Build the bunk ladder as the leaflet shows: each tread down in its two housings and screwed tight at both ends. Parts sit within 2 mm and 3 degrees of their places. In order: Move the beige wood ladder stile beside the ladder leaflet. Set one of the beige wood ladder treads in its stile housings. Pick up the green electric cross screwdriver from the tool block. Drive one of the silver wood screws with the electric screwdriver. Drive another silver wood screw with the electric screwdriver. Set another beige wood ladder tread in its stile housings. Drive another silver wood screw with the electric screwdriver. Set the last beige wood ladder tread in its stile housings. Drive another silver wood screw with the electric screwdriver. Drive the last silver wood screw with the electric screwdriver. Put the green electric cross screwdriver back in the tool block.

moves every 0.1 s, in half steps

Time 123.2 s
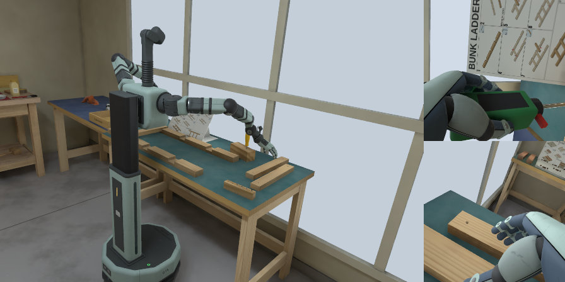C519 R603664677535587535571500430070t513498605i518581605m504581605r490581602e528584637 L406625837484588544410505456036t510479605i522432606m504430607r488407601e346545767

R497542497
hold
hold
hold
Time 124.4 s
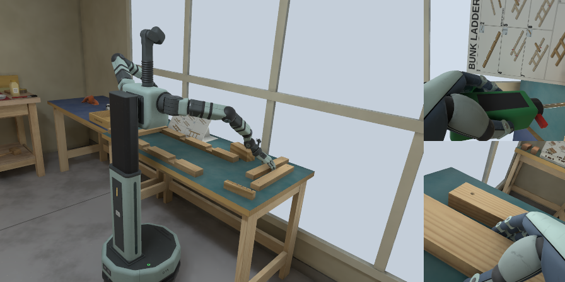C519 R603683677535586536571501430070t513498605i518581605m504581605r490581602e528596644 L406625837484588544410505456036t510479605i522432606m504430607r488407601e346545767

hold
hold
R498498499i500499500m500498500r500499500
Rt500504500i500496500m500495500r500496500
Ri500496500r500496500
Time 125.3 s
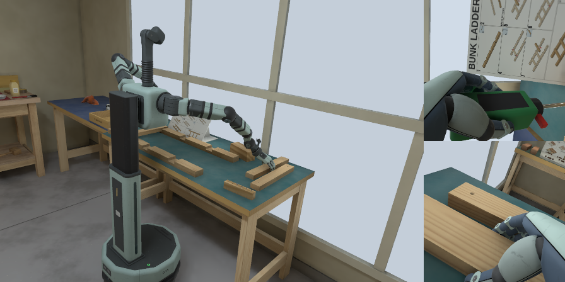C519 R603683677535586536571500430057t513504605i518574605m504573605r490574602e528596644 L406625837484588544410505456036t510479605i522432606m504430607r488407601e346545767

Rt500503500i500495500m500501500r500495500
Rt500503500i500501500r500500499
Rt500505500i500497500m500498500r500499500
Rt501519498i500490499m500493499r500497500
Rt502531495i500481498m500490498r500495500
Rt502533493i499480497m500490498r500494500
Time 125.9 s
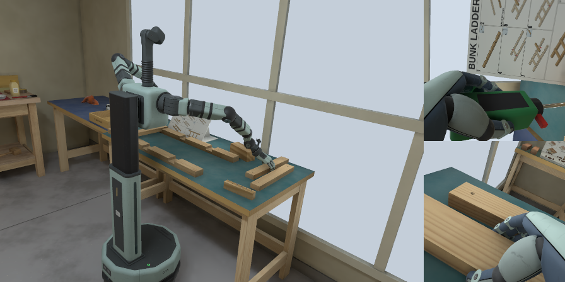C519 R603683677535586536572500430052t513507605i517572605m503572605r489572602e528596644 L406625837483588544410505456036t510479605i522432606m504430607r488407601e346545767

Rt502535492i499478497m500488498
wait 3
R498482499e500498492 L499458498e539452478
R498464499e502484485 L499420498e579408450
R501440496 L500398494e597402434
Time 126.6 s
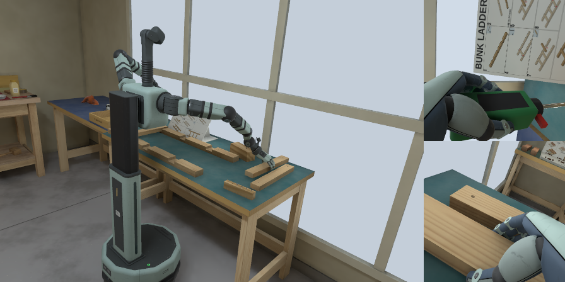C519 R602680677535587536572500430052t513507605i517571605m503572605r489572602e528595642 L406618838484588544410505456035t510479605i522432606m504430607r488407601e354535761

R501424489 L500400492e591426435
R500428473 L499402496e582446440
R499440454 L496410499e569462451
R499460427 L496442499e542482473
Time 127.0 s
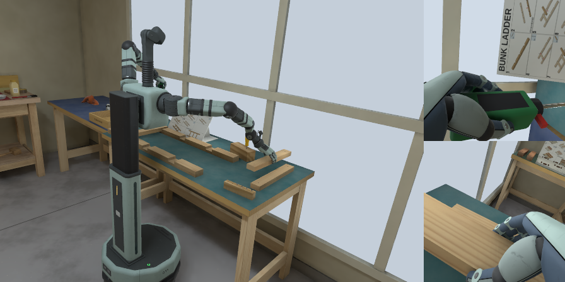C519 R603667672535586536571500430052t513507605i517571605m503572605r489572602e528587633 L406598837483588544410505456035t510479605i522432606m504430607r488407601e370522748

R501470410 L496476499e517496493
R502476399 Le506502505
R502476408
R499484440
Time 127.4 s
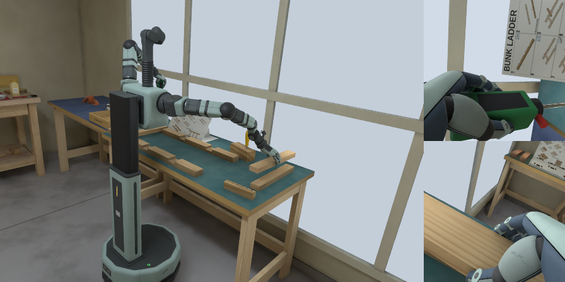C519 R604662652535586536571500430052t513507605i517571605m503572605r489572602e523585615 L406595837484588544410505456035t510479605i522432606m504430607r488407601e372521747

hold
hold
hold
hold
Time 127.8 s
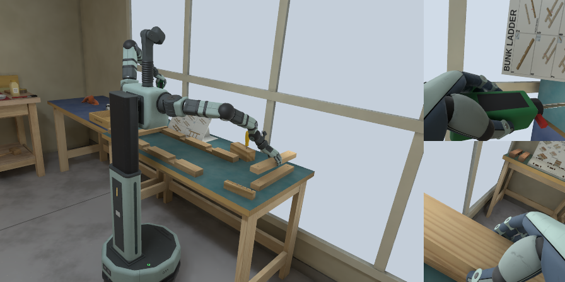C519 R604662650535587536572500430052t513507605i517571605m503572605r489572602e522585613 L406595837483588544410505456035t510479605i522432606m504430607r488407601e372521747

hold
R494494495 L493496496
hold
R496494499 L494498500
